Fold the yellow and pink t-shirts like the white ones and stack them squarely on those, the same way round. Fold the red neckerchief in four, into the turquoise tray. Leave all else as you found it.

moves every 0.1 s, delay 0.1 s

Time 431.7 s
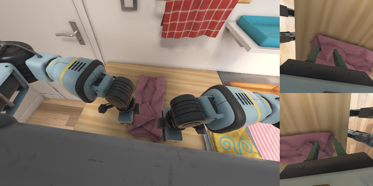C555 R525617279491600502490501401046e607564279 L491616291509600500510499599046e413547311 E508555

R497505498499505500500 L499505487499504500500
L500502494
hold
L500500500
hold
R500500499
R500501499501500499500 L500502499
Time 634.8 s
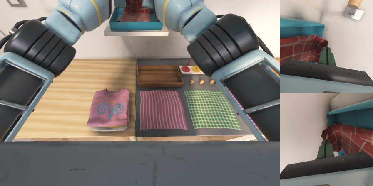C555 R508535420488544589493589455003e544531302 L483534420512544589493411545003e444533305 E500555

R499508482486499499500 L499508483486500501500
R499509483487499499500 L499508483487501501500
R499510484487500499500 L499510484487501500500
R498511485488500499500 L498511485487500500500
R498512486488500499500 L498511486488500501500
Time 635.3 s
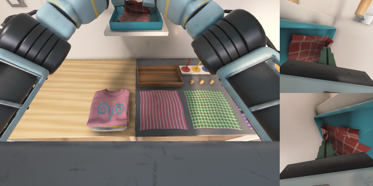C555 R507540411488564576494576435003e543528302 L483539411512564575494425565003e444531305 E500555

R499514488489499499500 L499513488489501501500
R499513489490499499500 L499513491491501500500
R500513491492500499500 L498512492492500500500
R499508494 L498509494494500500500
R500503498498500500500e498498499 L499506497496500500500
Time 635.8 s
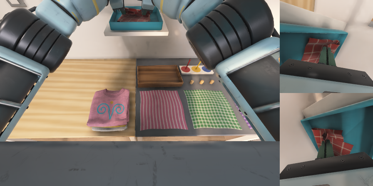C555 R507547405488576564496564423003e538524300 L482545405512577563496437578003e446530304 E500555

R502501500
hold
hold
R500500500
hold
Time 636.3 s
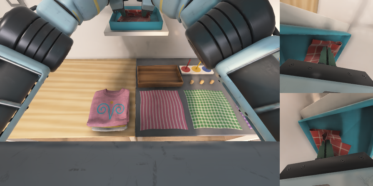C555 R507547405488577563496563423003e538523299 L482546405512578561496439579003e447529304 E500555

R502501501501500500500e512513507 L501502500501500501500
R503503500502500500500 L502504500502500501500
R505506500502501500500 L504506500502500500500
R505506500502501500512 L503506500502500500512
R503501498 L501501499
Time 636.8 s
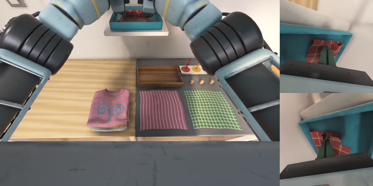C555 R508549405489575566495566425010e546532303 L483548405512576564496436577009e444533305 E500555

R500497497500499500519 L500497498500500500521
R500495497 L501495496
R500495496500500500510 L501495496500500500510
R500496495 L500496496
R500495494 L501495494
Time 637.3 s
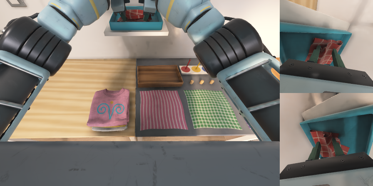C555 R508547403488574566496566425039e548534304 L483546403512576564496436577039e443533305 E500555

R500494491 L500494491
R500493488499500500500 L500493488499500500500
R500493486 L500493486e487500500
R500492486499500500500 L501493485499500500500
R501492487498500500500 L500492487498500500500
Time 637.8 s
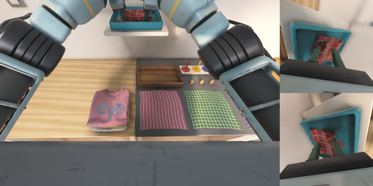C555 R508544397488575565496565424039e552537304 L483543397512577563496437577039e438534305 E500555

R500491489 L500491489
R500489491498500500500 L500488491498500500500
R500488491 L500487491498500500500
R500486492498499500500 L501486492
R500486493 L500486493498500500500
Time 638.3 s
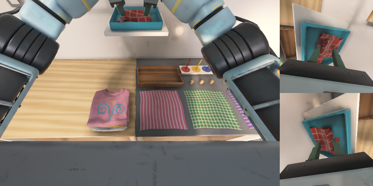C555 R508538392488577563496563422039e554536305 L483537392512579561496439579039e435532305 E500555

R500486494498500500500 L500486494
R500487495 L500488495498500500500
R500491497499500500500 L500491497
R499495499 L500495499499500500500
R500498500 L500498500
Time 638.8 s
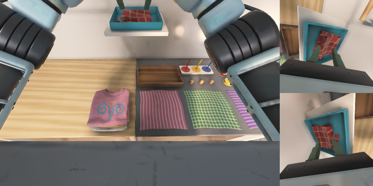C555 R508532389488579561496561421039e553530304 L483531389512580558496442581039e437527305 E500555

hold
R500500500
hold
R500500500
R501500500
R503500500 B500500502
R505500500499501500500 B500500504
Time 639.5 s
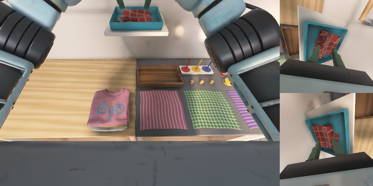C555 R509531389488579561496561421039e553530304 L483531389512580558496442581039e437527304 E500555

R507500500 B500500506
R509500499500502500500 B500500507
R511501499 B500500508
R512500500500502500500 B500500509
R513499499500502500500 B500500511
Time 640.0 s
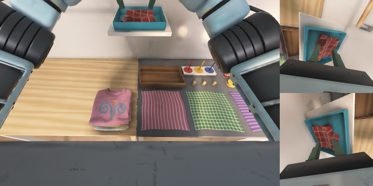C555 R514531389490579561494560420039e557532304 L483531389512580558496442581039e437527304 E500555

R516500499500503500500 B500500512
R517500499500503500500 B500500513
R519500498500503500500 B500500515
R520500497500503500500 B500500516
R521500497500503500500 B500500517
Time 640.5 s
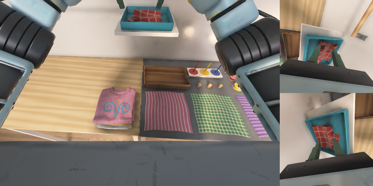C555 R523531388493579561489560421039e564534305 L483531389512580558496442581039e437527304 E500555

R523500497500503500500e517503501 B500500518
R524501497500504500500e519503500 B500500519
R525500496500504500500 B500500520
R526500495500504500500 B500500521
R527500495500505500500 B500500522
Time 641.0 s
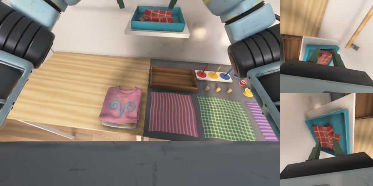C555 R536531386497579562484561422039e574537304 L483530389512580558496442581039e437527304 E500555

R528500494500505500500 B500500522
R528500493500504500500 B500500523
R529501493499504500500 B500500524
R529500492499505500500 B500500524
R529499491500505500500 B500500524
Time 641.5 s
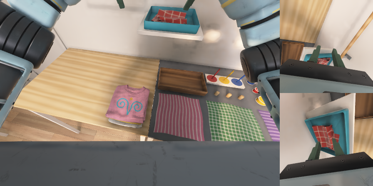C555 R552531382503579561477560424039e584540303 L483530389512580558496442581039e437527304 E500555

R530500491500505500500 B500500525
R530501490500505500500 B500500525
R529500490500505500500 B500500525
R529500489500505500500 B500500524
R529500489500505500500 B500500524
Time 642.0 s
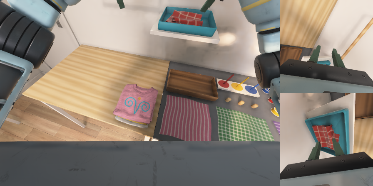C555 R566531377508579561470561426039e593542299 L483530389512580558496442581039e438527305 E500555

R529500488499505500500 B500500524
R528500488499505500500 B500500525
R527500488500505500500 B500500524
R526501487500505499500 B500500523
R525500487500505500500 B500500523
